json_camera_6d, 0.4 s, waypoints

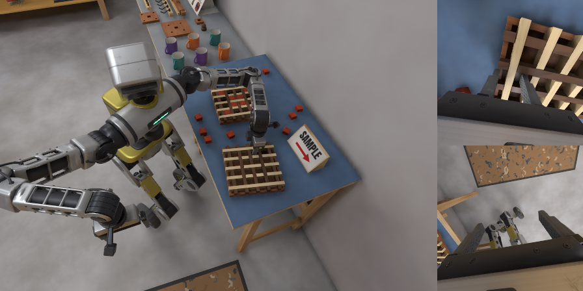R -281 260 770, -3 56 83, -94 28 -22, 110. L 159 10 1143, -3 56 83, 13 82 -55, 42. Base. Camera 983, 3 -56 -83
{"right": {"position": [-0.281, 0.260, 0.770], "rotation": [0.353, 0.783, -0.512, -0.935, 0.275, -0.223], "gripper": 0.110}, "left": {"position": [0.159, 0.010, 1.143], "rotation": [0.991, -0.087, 0.097, 0.127, 0.823, -0.554], "gripper": 0.042}, "base": [0.000, 0.000, 0.000]}

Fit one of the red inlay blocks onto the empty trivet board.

{"right": {"position": [-0.280, 0.260, 0.770], "rotation": [0.353, 0.783, -0.512, -0.935, 0.275, -0.223], "gripper": 0.110}, "left": {"position": [0.160, -0.003, 1.124], "rotation": [0.993, -0.080, 0.092, 0.118, 0.824, -0.555], "gripper": 0.042}, "base": [0.000, 0.000, 0.000]}
